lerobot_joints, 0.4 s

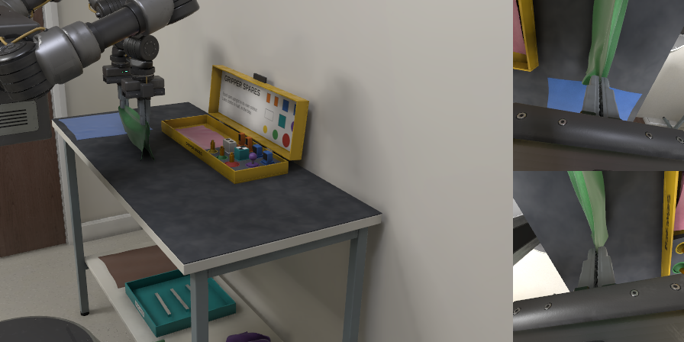R joints 111 0 -106 107 -69 16 111, 434 -2 920, 0 0 -100, 100 -8 0, 2. L joints 117 27 -117 122 -65 13 88, 449 193 918, 0 0 -100, -100 8 0, 2. Torso joints 661. Base. Camera -215 -1605 1436, 50 78 -36, 85 -53 2
{"right_j1.pos": 111.1, "right_j2.pos": 0.0, "right_j3.pos": -105.8, "right_j4.pos": 106.7, "right_j5.pos": -68.7, "right_j6.pos": 16.0, "right_j7.pos": 111.4, "right_grip.pos": 2, "left_j1.pos": 116.6, "left_j2.pos": 26.7, "left_j3.pos": -117.5, "left_j4.pos": 121.9, "left_j5.pos": -65.2, "left_j6.pos": 12.8, "left_j7.pos": 87.7, "left_grip.pos": 2, "t1.pos": 661.1, "forward.pos": 0.0, "left.pos": 0.0, "turn_left.pos": 0.0}

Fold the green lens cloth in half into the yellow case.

{"right_j1.pos": 116.0, "right_j2.pos": 0.9, "right_j3.pos": -105.3, "right_j4.pos": 102.6, "right_j5.pos": -71.1, "right_j6.pos": 18.4, "right_j7.pos": 105.8, "right_grip.pos": 1, "left_j1.pos": 121.0, "left_j2.pos": 25.9, "left_j3.pos": -115.4, "left_j4.pos": 117.0, "left_j5.pos": -67.4, "left_j6.pos": 16.1, "left_j7.pos": 85.2, "left_grip.pos": 0, "t1.pos": 660.9, "forward.pos": 0.0, "left.pos": 0.0, "turn_left.pos": 0.0}
